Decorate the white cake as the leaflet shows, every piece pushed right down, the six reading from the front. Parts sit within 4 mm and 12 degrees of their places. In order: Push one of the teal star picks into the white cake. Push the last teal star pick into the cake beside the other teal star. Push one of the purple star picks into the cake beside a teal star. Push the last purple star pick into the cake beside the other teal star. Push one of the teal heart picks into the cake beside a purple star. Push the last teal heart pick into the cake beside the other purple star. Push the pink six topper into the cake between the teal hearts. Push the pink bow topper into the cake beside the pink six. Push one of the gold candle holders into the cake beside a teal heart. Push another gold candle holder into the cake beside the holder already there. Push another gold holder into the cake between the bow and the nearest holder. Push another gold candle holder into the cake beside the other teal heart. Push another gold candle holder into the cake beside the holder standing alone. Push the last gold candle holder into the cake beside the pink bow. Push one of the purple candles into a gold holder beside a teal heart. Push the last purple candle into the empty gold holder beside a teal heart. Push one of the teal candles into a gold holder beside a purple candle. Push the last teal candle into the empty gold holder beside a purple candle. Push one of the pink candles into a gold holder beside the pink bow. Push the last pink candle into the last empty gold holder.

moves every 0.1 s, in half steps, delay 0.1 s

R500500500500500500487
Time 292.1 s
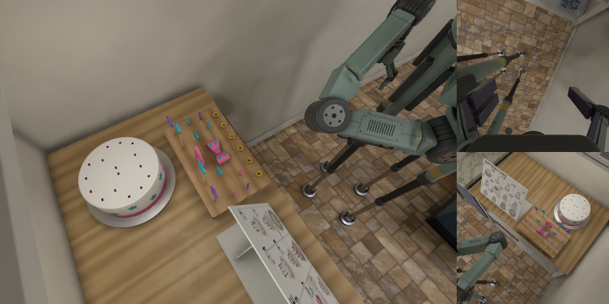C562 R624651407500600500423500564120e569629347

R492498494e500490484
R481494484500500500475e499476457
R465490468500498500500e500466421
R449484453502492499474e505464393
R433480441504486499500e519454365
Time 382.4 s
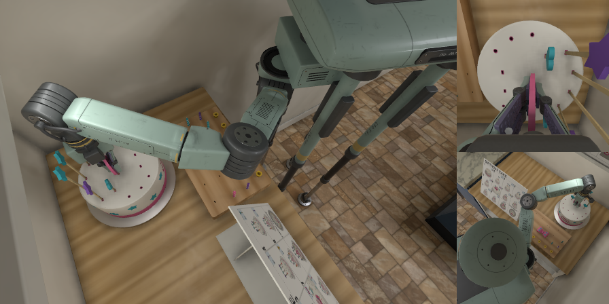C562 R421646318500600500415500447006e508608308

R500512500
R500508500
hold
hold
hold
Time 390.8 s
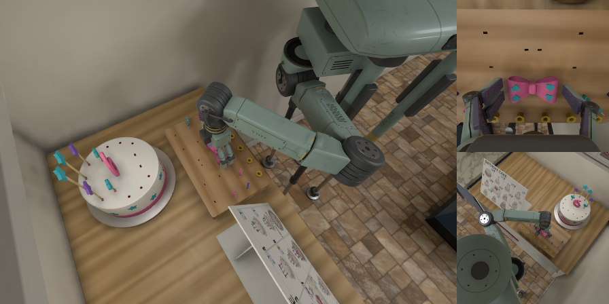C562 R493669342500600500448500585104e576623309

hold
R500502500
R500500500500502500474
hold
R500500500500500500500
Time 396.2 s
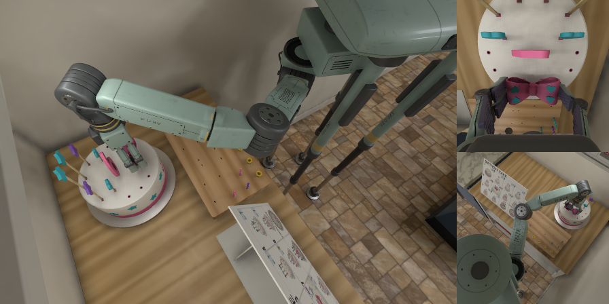C562 R434642326500600500448500585087e520609322

R500510500
R500510500
R500510500
R500510500
R500510500
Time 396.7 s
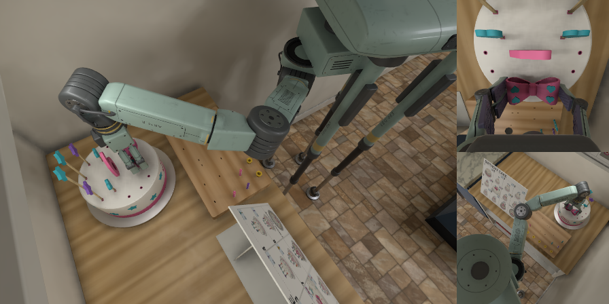C562 R434645326500600500448500585087e520610321

R500512500
R500512500
R500510500
R500510500
R500510500
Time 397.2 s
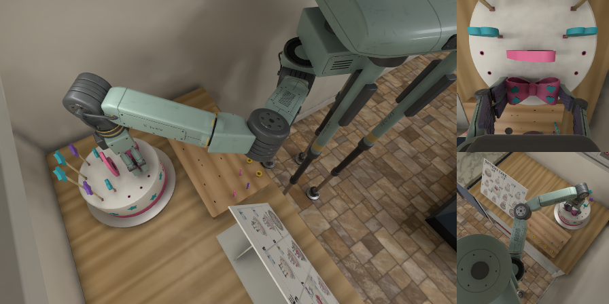C562 R434648326500600500448500585087e521611320

R500510500
R500510500
R500510500
R500510500
hold
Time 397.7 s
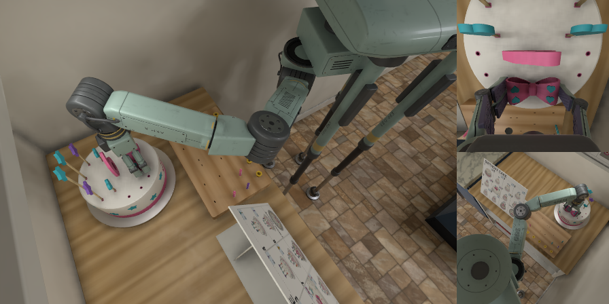C562 R434651326500600500448500585087e521612319

R500502500
hold
hold
hold
hold
R500502500
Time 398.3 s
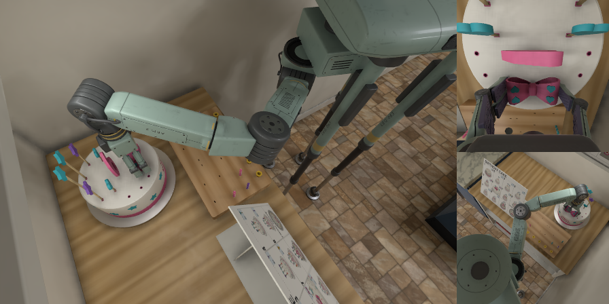C562 R434651326500600500448500585087e521613319

hold
hold
hold
hold
R498504501500500500515
hold
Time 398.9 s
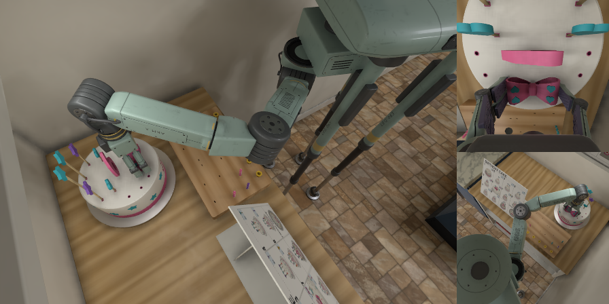C562 R434651326500600500448500585087e521613319

R500502500
hold
hold
hold
R505496503
R515486511
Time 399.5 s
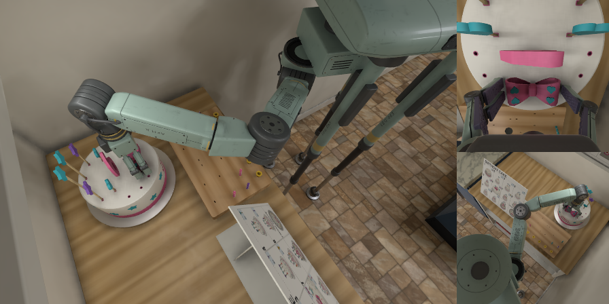C562 R434652326500600500448500585102e521613319

R532484521
R550490534500498500500e546484486
R567498544500490500500
R575502551500478500500
R573504551502468499488
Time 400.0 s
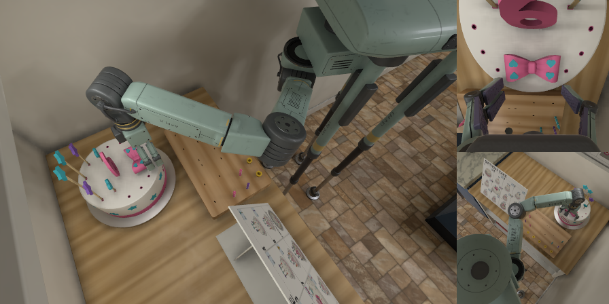C562 R442649331500600500447500585102e531610316

R566504547502464499500
R561506542501462498474
R553506536501462498500
R550506534502462499473
R552504534502462499500
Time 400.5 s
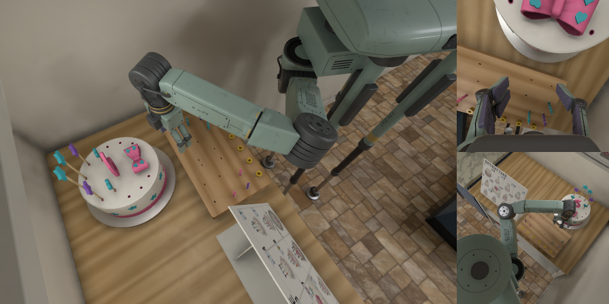C562 R461651344500600499422500562081e545607314

R550504534502462499477
R550506534502462499500e530506496
R550506534502462499478e530510494
R550506534502462499500
R556504539501462498489e535494501
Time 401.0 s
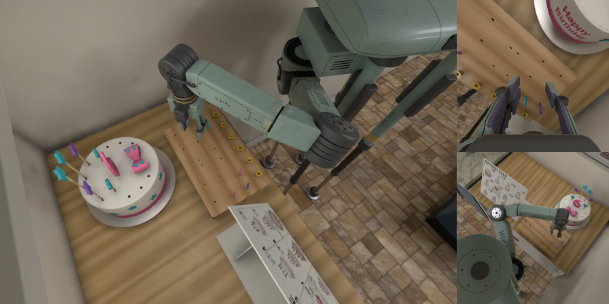C562 R475652353499600500405499532045e555605313

R562506542501462498500e532512496
R562506542500468500500e532512496
R560506540500474500500e535500501
R553508536502482499500e533492506
R540510527
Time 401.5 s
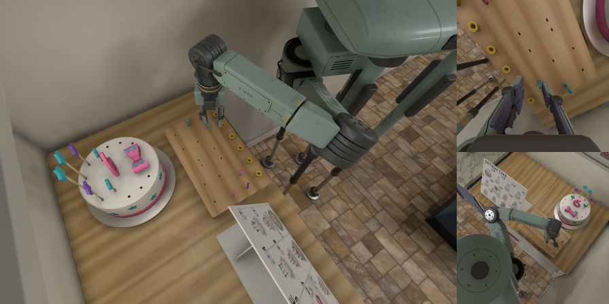C562 R490654364499600499400499501034e564605314

R525510518
R513510511
R508508506
R505506503
R502504501
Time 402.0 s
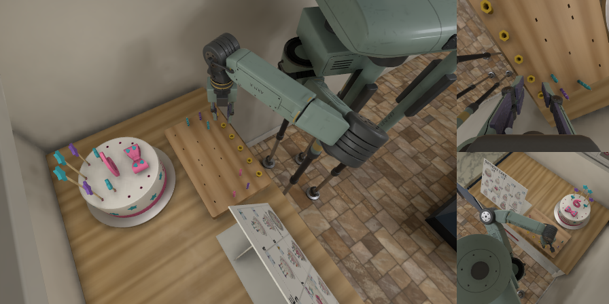C562 R497656369499600500400499497034e568605314

R502502501
hold
hold
hold
hold
R500512500
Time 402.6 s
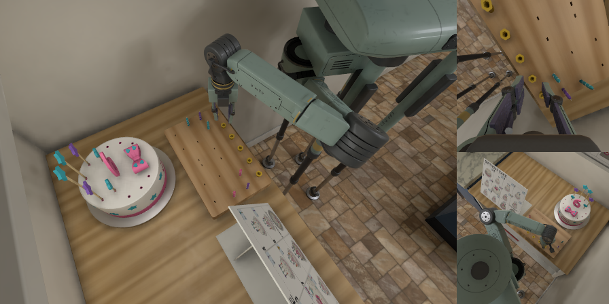C562 R497657369500600500400500498034e569606314

R502526499
R502538499
R500544500
R500540500
R500530500
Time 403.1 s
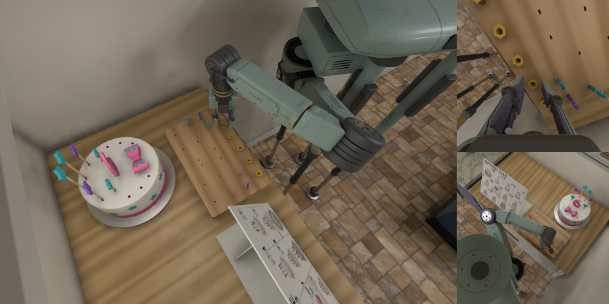C562 R498665369500600500400500498034e568609313

R500518500
R500512500
R500506500
R500504500
R500502500
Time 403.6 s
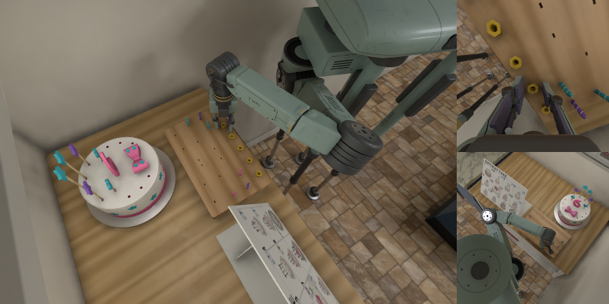C562 R498669369500600500400500498034e568610312

R500502500500500500476
hold
hold
hold
hold
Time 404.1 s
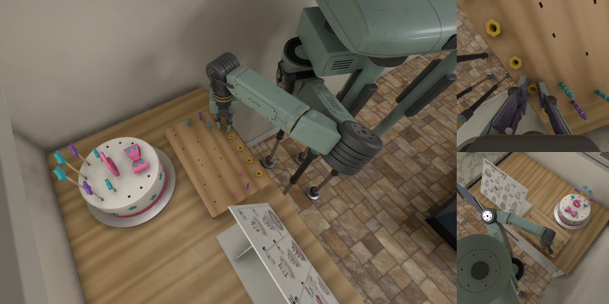C562 R498669369500600500400500498019e568611312

hold
hold
hold
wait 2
R500486500
R500472500
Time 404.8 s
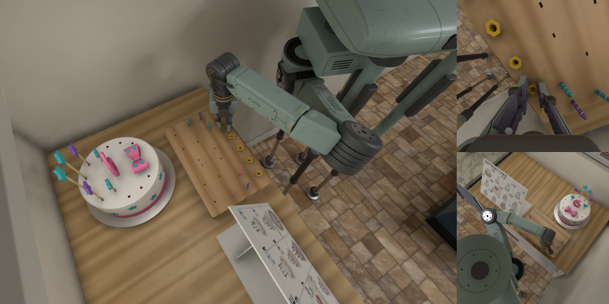C562 R498669369500600500400500498017e568611312

R500456500
R499448498
R491438496
R477436491499500498500e485468512
R450440482e453484504
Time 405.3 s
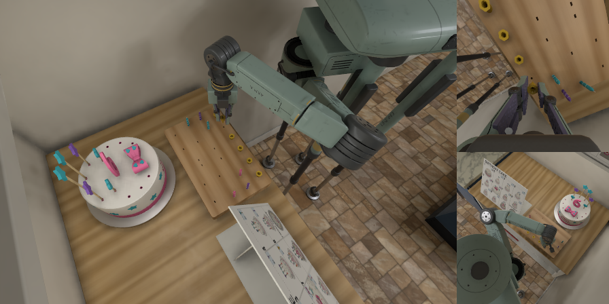C562 R496656368499600500400499498017e568607313

R425452474e426506494
R405468467
R398480465
R397484463
R395486461
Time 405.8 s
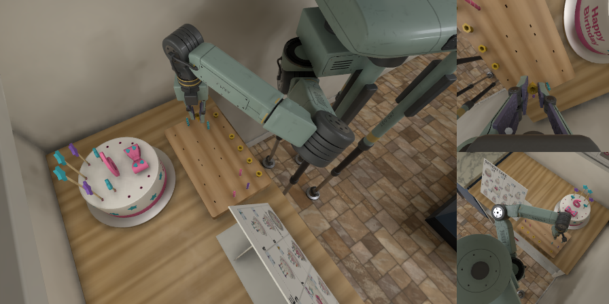C562 R475645361501600501400501498017e551605314

R392488460
R395488461
R395486461
R395486463497498503500
R393488462
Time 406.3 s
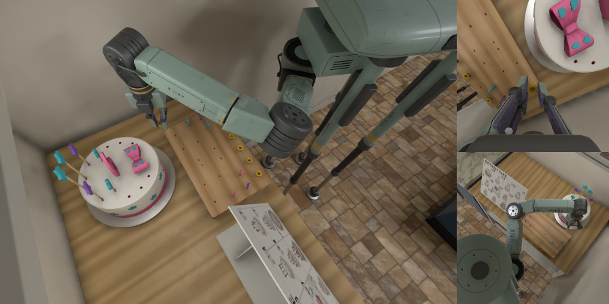C562 R447642351501600501400501498017e530604319

R392490460
R397494461
R402498464
R416500470e434498554
R429502473e441496552
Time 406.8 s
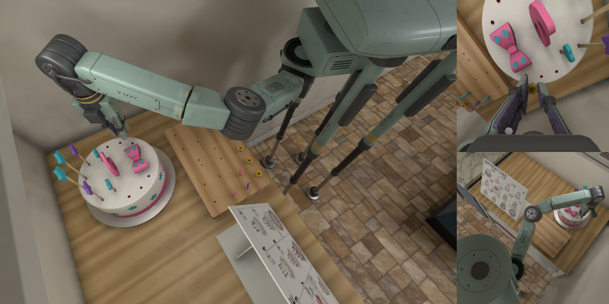C562 R421639341501600501400502497017e508606331

R447502479e455502543
R461508485
R475510490
R486510493
R493508496
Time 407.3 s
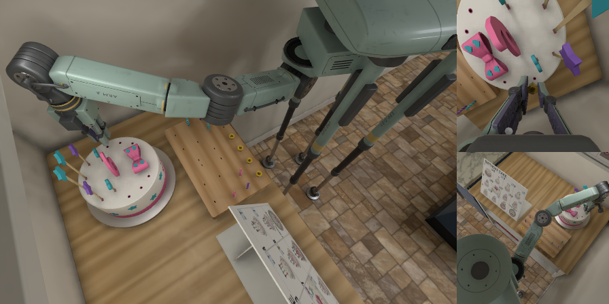C562 R410641337501600500400501497017e496607342

hold
R498502499
R498502501
hold
hold
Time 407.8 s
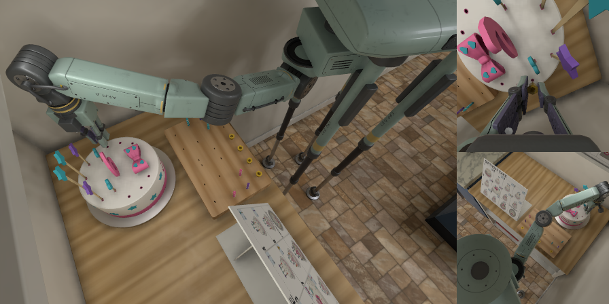C562 R409642337500600500400500497017e495607342

hold
hold
hold
R500498500
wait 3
R500502500
R501508502
R501510502
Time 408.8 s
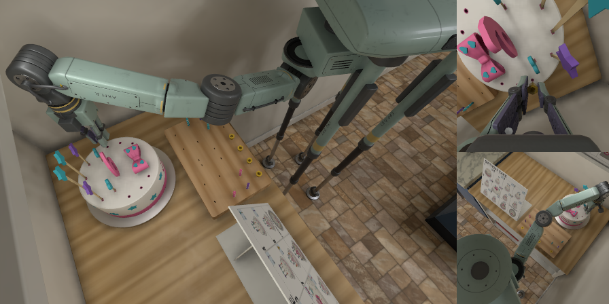C562 R409642337500600500400500497017e495607342

R501510502
R500510500
R500512500
R500512500
R500510500
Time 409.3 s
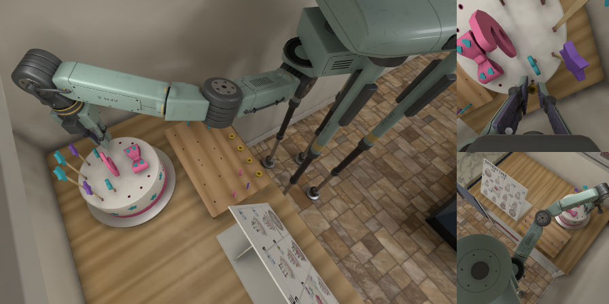C562 R409645338500600500400500497017e496608341

R500510500
R500510500
R500510500
R500510500
R500510500
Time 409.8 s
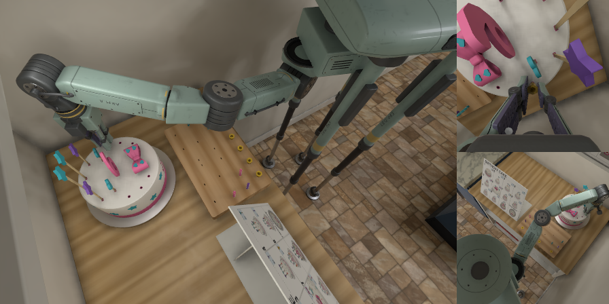C562 R409647338500600500400500497017e496609340

R500510500
R500510500
R500510500
R500508500
hold
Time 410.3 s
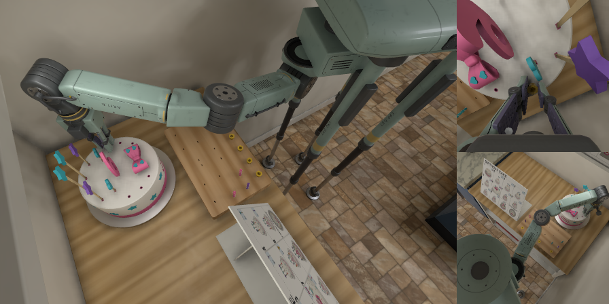C562 R409650338500600500400500497017e496611339

hold
R500500500
hold
R500500500500500500510
hold
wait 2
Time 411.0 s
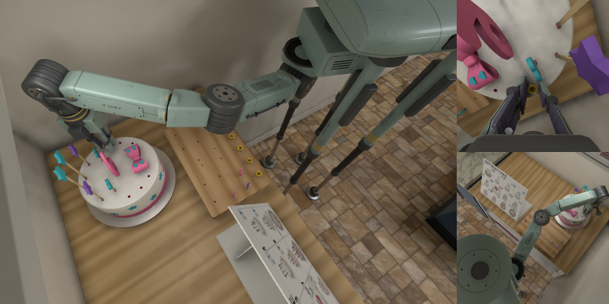C562 R409650338500600500400500497023e497611338

R500492500
R504476501
R517460504
R541454508
R568460513500496500500
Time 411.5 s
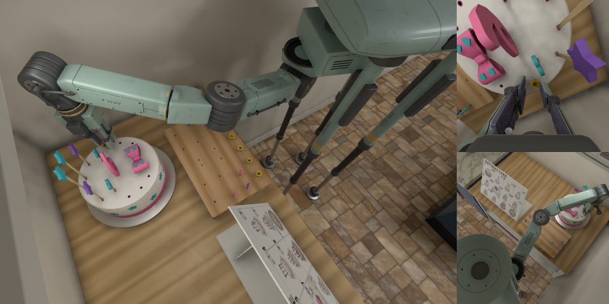C562 R410646338500600500400500497028e497609339

R591476518500486500500
R603490521502476499500
R601498521502468499500
R592504520502462499500
R583508518501460498500
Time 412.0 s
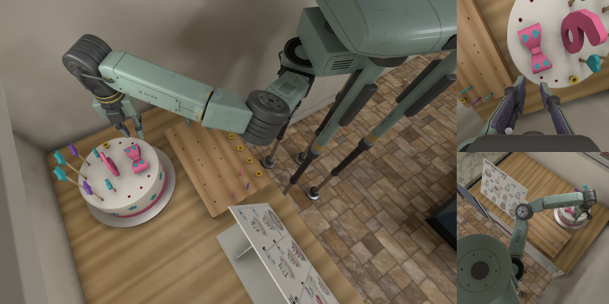C562 R433640342499600499402499482028e519602325

R576514515503460497503
R572516514503460497500e557514473
R568518515502460499500e553518474
R568520513502460499500
R568518513501460498500e556504485
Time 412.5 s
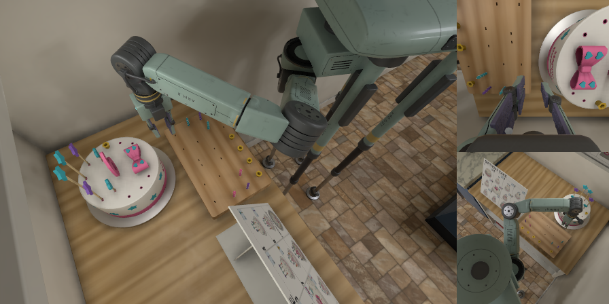C562 R455644347499600499417499445031e537602318

R568518513501460498500e549520481
R566518514502462499500e551520483
R568518513502462499503
R570520515501460498500
R574520516499460498500e562512492
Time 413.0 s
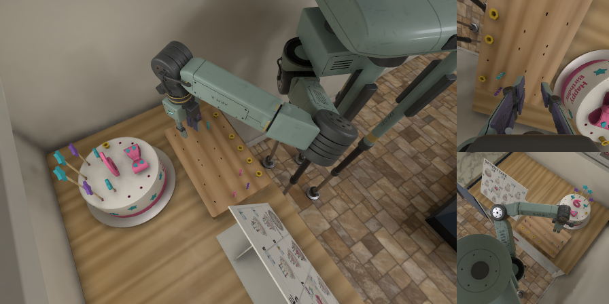C562 R473649350500600500441500419032e552604314

R579522517500462500500e563530488
R585526517502462499500
R587530517502466499500
R581534516501476498500
R566534514501484498500
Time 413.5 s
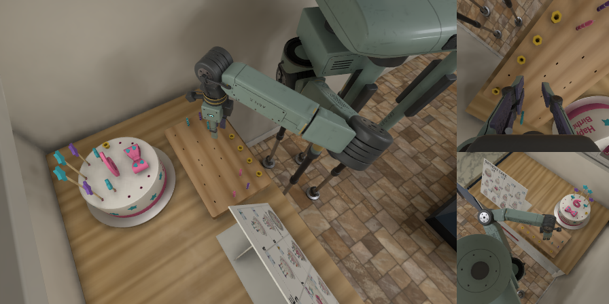C562 R492655354499600499469499405034e572608313

R548530510
R531522507
R517518504
R509512502
R504508501
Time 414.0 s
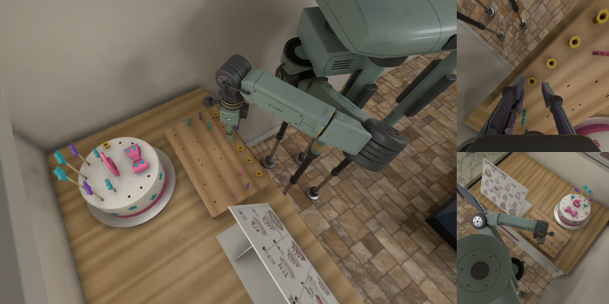C562 R504662357500600500476500403034e583612314

R504504501
hold
R500502500
hold
hold
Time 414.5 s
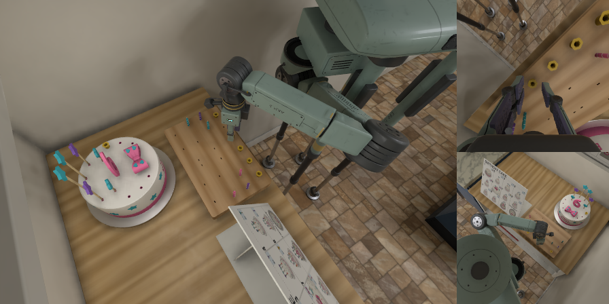C562 R505663357500600500476500403034e584613314

hold
R500512500
R501524502
R501526502
R500520500
R500512500
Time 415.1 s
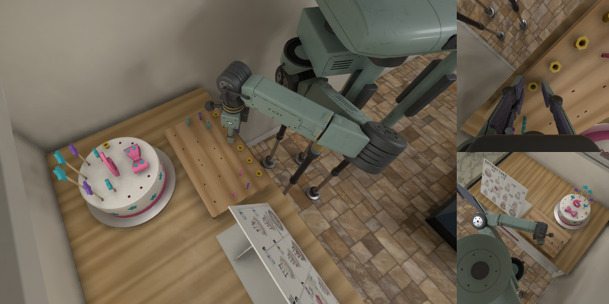C562 R505667357500600500476500403034e584614314

R500506500
R500502500
hold
R500500500500500500476
hold
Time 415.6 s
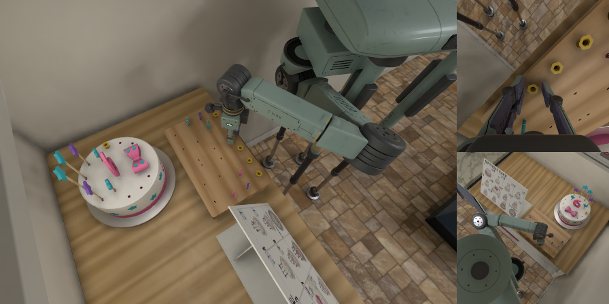C562 R505669357500600500476500403034e584615314

hold
hold
hold
hold
hold
